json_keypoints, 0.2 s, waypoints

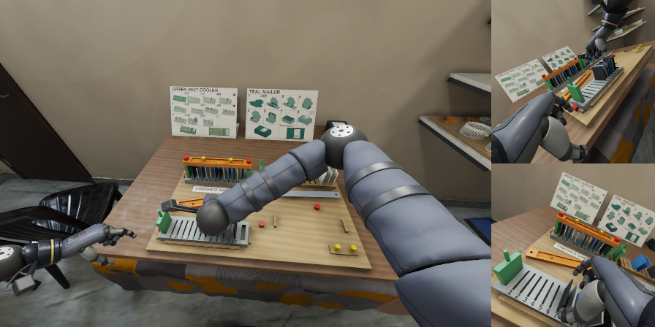R 472 57 919, 9 28 -96, 97 -25 1, 46, tips 15 5 124, 15 88 125, 6 43 74, -10 41 64, -22 40 57. L 436 315 882, 2 -43 -90, -69 65 -32, 47, tips 15 -4 124, 15 -88 126, 6 -43 74, -10 -40 66, -22 -39 59. Base. Head -10 41. Camera 133 -14 1436, 74 -13 -66, -18 -98 0
{"right": {"points": [462.0, 23.6, 1033.6, 440.5, 65.5, 918.5, 504.2, 48.7, 919.3], "thumb": [15.1, 5.0, 124.5], "index": [15.2, 88.3, 125.5], "middle": [6.0, 43.4, 73.6], "ring": [-9.9, 40.7, 64.5], "little": [-22.0, 39.9, 57.3]}, "left": {"points": [433.2, 366.9, 990.1, 412.9, 337.1, 870.9, 458.6, 293.9, 892.5], "thumb": [14.6, -4.4, 124.4], "index": [14.5, -88.4, 125.5], "middle": [6.2, -43.4, 74.0], "ring": [-9.9, -40.2, 65.9], "little": [-21.6, -39.2, 59.4]}, "base": [0.0, 0.0, 0.000], "head": [-0.178, 0.721]}

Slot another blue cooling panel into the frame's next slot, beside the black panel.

{"right": {"points": [474.4, 1.5, 1060.3, 452.9, 44.3, 945.4, 516.8, 27.6, 946.2], "thumb": [14.8, 5.2, 124.5], "index": [15.3, 88.9, 125.4], "middle": [6.0, 43.7, 74.3], "ring": [-10.0, 40.2, 65.8], "little": [-21.9, 40.2, 58.2]}, "left": {"points": [433.1, 366.7, 990.4, 412.7, 336.9, 871.2, 458.5, 293.6, 892.8], "thumb": [14.5, -4.5, 124.4], "index": [14.6, -89.2, 125.5], "middle": [6.2, -43.8, 73.5], "ring": [-9.9, -40.2, 65.5], "little": [-21.4, -39.2, 59.4]}}
